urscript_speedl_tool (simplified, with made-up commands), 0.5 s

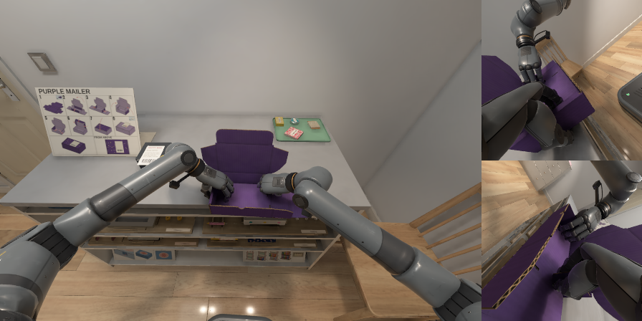R 102 579 412, -2 89 45, -98 -10 15, 0, tips 17 37 124, 24 50 125, 6 52 123, -13 51 121. L -85 582 389, 2 100 -2, -100 2 8, 44, tips 17 -16 123, 26 -76 125, 6 -77 124, -15 -77 121. Base. Camera 1450, 0 71 71, 100 0 0

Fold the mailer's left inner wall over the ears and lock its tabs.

right: speedl(in_tool([0.001, 0.000, 0.001, 0.00, 0.00, 0.00]), a=5)
right: rq_move(255)
right: set_thumb([0.000, 0.000, 0.000])
right: set_index([0.000, 0.000, 0.000])
right: set_middle([0.000, 0.000, 0.000])
right: set_ring([0.000, 0.000, 0.000])
left: speedl(in_tool([-0.003, 0.002, 0.025, -0.03, -0.02, 0.00]), a=5)
left: rq_move(138)
left: set_thumb([0.000, 0.000, 0.000])
left: set_index([0.000, 0.000, 0.000])
left: set_middle([0.000, 0.000, 0.000])
left: set_ring([0.000, 0.000, 0.000])
set_base([0.000, 0.000, 0.000])
